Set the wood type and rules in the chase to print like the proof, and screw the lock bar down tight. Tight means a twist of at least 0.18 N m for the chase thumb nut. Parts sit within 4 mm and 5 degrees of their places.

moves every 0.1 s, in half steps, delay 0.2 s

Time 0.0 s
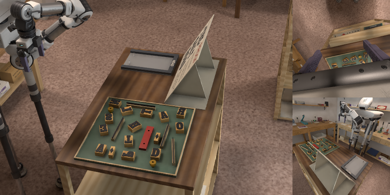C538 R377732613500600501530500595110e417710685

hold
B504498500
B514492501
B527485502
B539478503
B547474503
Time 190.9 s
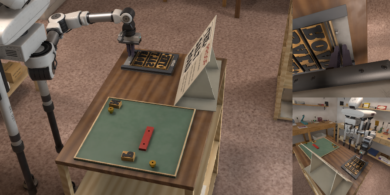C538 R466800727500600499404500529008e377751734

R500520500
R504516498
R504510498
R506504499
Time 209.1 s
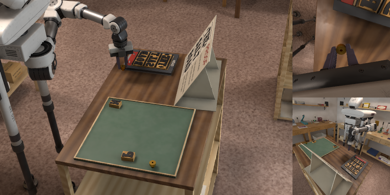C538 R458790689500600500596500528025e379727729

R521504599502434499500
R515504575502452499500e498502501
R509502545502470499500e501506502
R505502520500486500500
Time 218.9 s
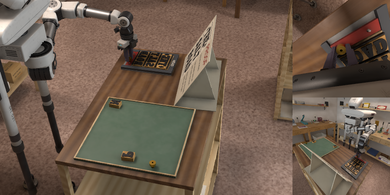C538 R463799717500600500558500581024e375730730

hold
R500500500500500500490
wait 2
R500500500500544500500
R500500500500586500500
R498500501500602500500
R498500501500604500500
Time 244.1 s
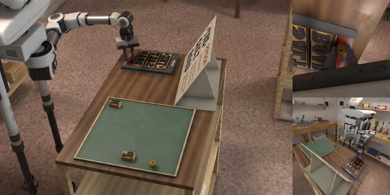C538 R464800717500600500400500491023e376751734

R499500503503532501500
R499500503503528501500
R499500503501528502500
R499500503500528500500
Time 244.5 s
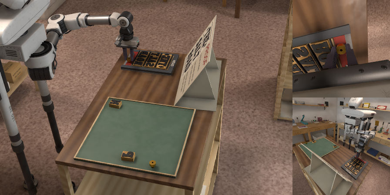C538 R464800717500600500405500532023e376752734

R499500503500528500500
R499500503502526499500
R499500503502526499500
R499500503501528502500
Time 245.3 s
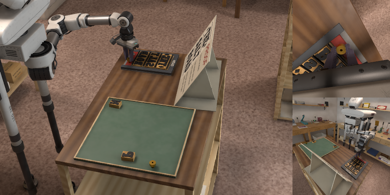C538 R464800717500600500426500568023e376753735

R499500503501528502500
R499500503502526499500
R499500503502520499500
R500500500500496500500
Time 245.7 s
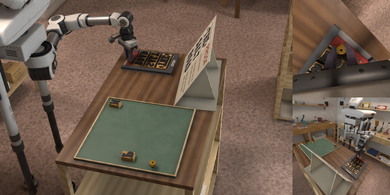C538 R464800717500600500442500582023e376754735

hold
hold
hold
hold
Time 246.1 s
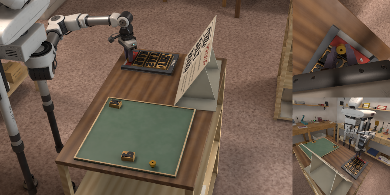C538 R464800717500600500445500584023e376754735

R500500500500522500500
R500500500500540500500
R500500500500532500500
hold
hold
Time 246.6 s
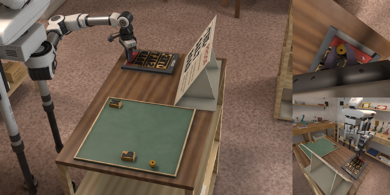C538 R464800717500600500457500590023e376754735

R500500500500502500510
R500500500500502500508
hold
hold
hold
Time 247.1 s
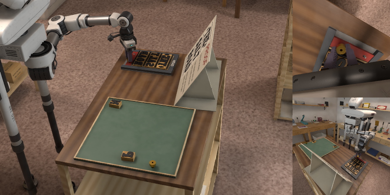C538 R464800717500600500462500592023e376754735

hold
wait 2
R500492500
R499484498
R501476493500498500500
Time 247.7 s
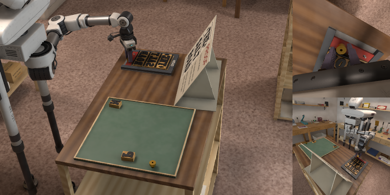C538 R464800717500600500463500593031e376754735

R504472480500492500507e505470497
R507474456500482500500e520466495
R511482428500472500500e530472494
R516492398498462501500
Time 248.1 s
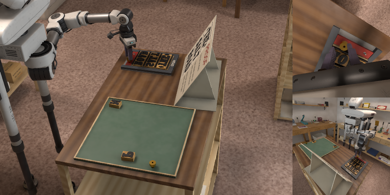C538 R464794714500600500458500591031e377750734

R521498377498454501500
R522500366498448501500
R522498361498446501500
R521498360498446501500
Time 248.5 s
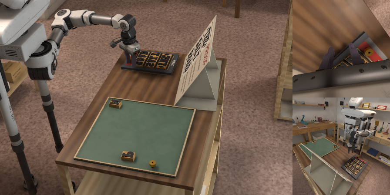C538 R468793691500600500433500575038e387745732

R523500359498446501500
R524500360497446499500
R524498360499444498500
R521498360498444501500
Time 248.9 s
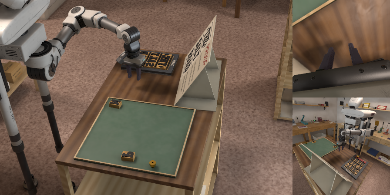C538 R473792661499600500410499543038e406738725

R521500360498446501500
R523500359497446499500
R524498360497446499500
R524496360497446499500e580490393
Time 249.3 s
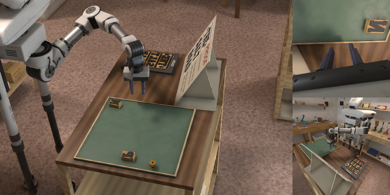C538 R478792631499600500400499503038e427732709

R524498360499444498500e580516391
R524500360498444501500e570516385
R523498359498446501500e555500377
R523498359499446498500e543496371
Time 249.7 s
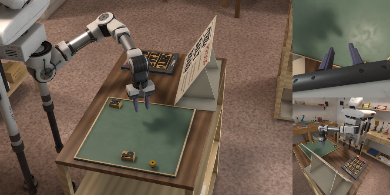C538 R483792601500600500407500463038e445730687

R523498359499446498500
R524500360498444501500
R523500363498446501500
R523502368497448499500
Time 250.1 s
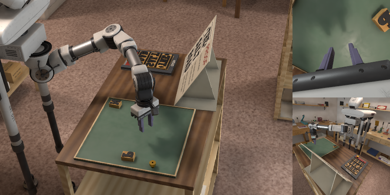C538 R487792574500600500425500433038e455730659

R523502377499452498500
R519502399499460498500
R514502426499470498500
R512502456499482498500
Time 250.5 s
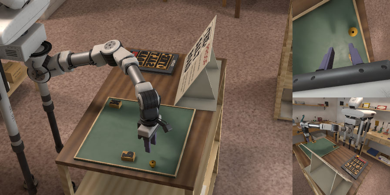C538 R492792543499600500459500409038e456733629

R508502480499490498500
R504502496
hold
hold
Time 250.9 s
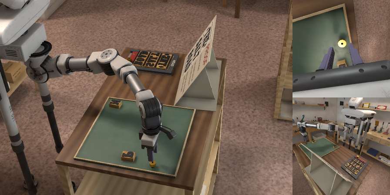C538 R494792535500600500471500404038e453735616

hold
R500506500
R499512498
R498522496501500502500
R496528497
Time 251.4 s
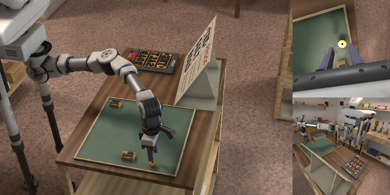C538 R494793535501600499471499404038e453736616

R497532499
R500530500
R500524500
R500516500
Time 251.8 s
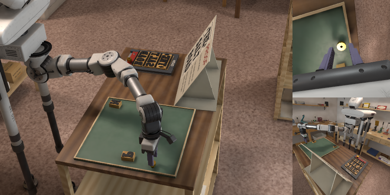C538 R494798534500600500471500404038e454738616

R500508500
hold
hold
R500500500500500500479
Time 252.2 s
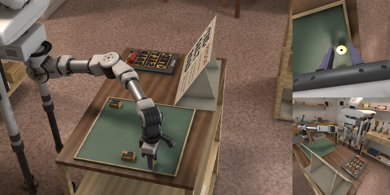C538 R493802534500600500471500404038e455740616

hold
hold
hold
hold
hold
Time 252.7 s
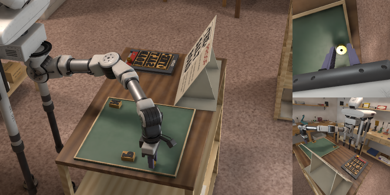C538 R493802534500600500471500404025e455740616

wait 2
R500490500500500500490
R500480500
R499466503
R497458508500496500500
R496456527500488500500
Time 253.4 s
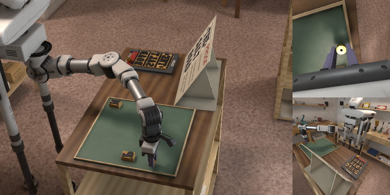C538 R493800534500600500471500404025e454739616

R494462550500480500500
R492474582501466502500
R488488609501454502500
R485498631501444502500e507484640
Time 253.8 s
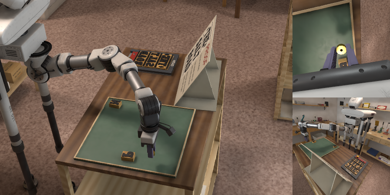C538 R493792540500600499479500402025e455733622

R484500642499438503500e498492648
R483502649499436503500e489506648
R481502650501436502500e476504644
R483502649502436504500e462500638
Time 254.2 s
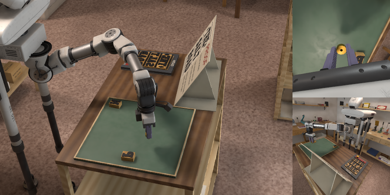C538 R490790566500600499518499402025e456728651

R483502649502436504500e454512632
R484502651501436502500e443512627
R484502651501436502500
R481502650501436502500
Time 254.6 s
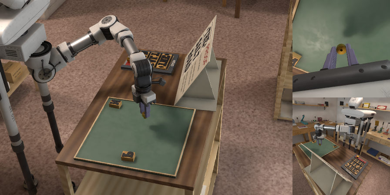C538 R486790594500600499556499417025e448730681

R483502649501436502500
R483500649501436502500
R483500649501434502500
R483502649501436502500e402518576
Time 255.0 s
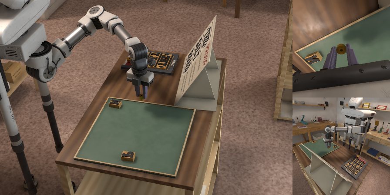C538 R481791630500600499591499458025e431728705

R483502649500436500500e405536570
R483502649500436500500e405526556
R483500649501436502500
R483500649501436502500
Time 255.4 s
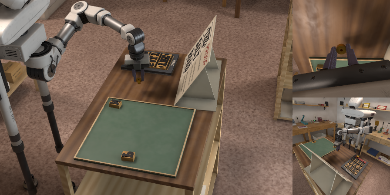C538 R478791658500600499600500498025e409731721

R482502648500438500500
R482502648500438500500
R484502647501438502500
R486504641501440502500e457506508
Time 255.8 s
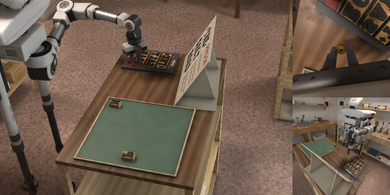C538 R473791694500600499587501550025e390731728

R485506631502444499500e468510507
R487504607502454499500
R491502581502466499500
R496504547501480502500
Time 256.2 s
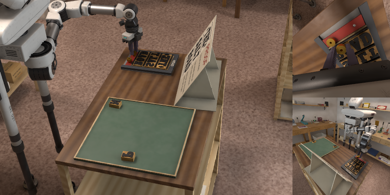C538 R470792724500600499556501583025e380732730

R497502521501490502500
R499500507500496500500
hold
hold
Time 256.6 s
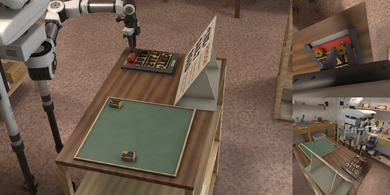C538 R468793736500600499541501591025e379733731

hold
R501498497
R502496499
R504494500
R504494500
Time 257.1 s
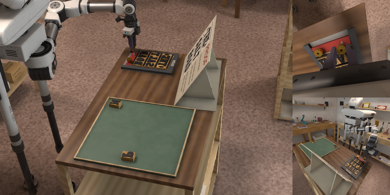C538 R468793736500600499540501592025e378733731

R504496498
R504498498
hold
hold
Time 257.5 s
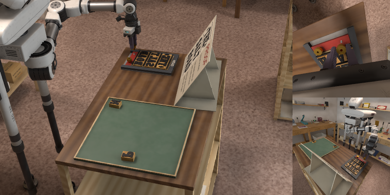C538 R469792736500600499540501592025e379732731

hold
R496504502502500499500
R495510503
R496516502
R498520501
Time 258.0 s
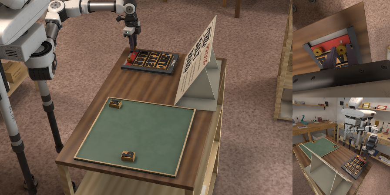C538 R469792736500600500540500592025e379732730

R500518500
R500512500
R500508500
R500508500
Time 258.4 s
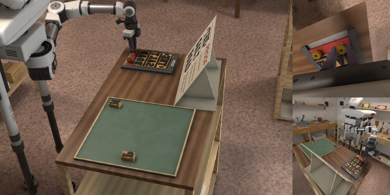C538 R469796736500600500540500592025e378734731

R500508500
R500508500
R500508500
R500506500
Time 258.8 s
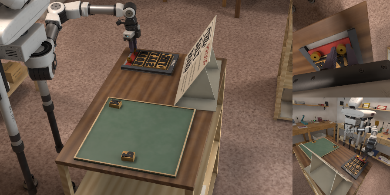C538 R469798736500600500540500592025e378735731

hold
hold
R498502501503542501500
R498502501503586501500
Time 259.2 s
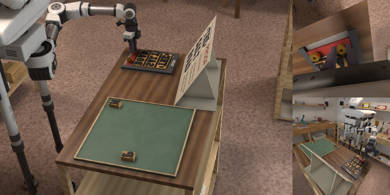C538 R469798736501600500540500591025e379735731

R498502501501604502500
R498502501501606502500
R498502501503606501500
R497502499503600501500
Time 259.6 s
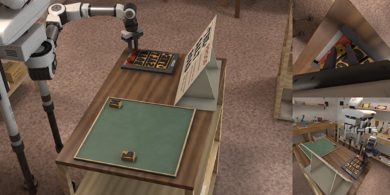C538 R469799736500600500579500561025e379737732

R497502499501576502500
R497502499500550500500e497516504
R496502500500538500500
R496502500501536502500
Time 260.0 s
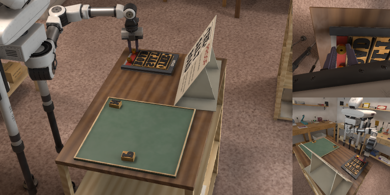C538 R469799736501600501600499492025e379740733

R496502500499536503500
R496502500499540503500
R496502500501564502500
R496502500501590502500
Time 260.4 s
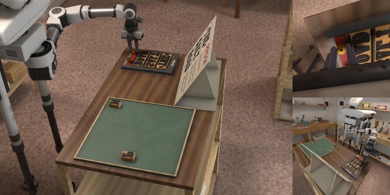C538 R469799736501600500594499466025e379742733

R496502500502602504500
R494502501502604504500
R494502501501606502500
R494502501501606502500
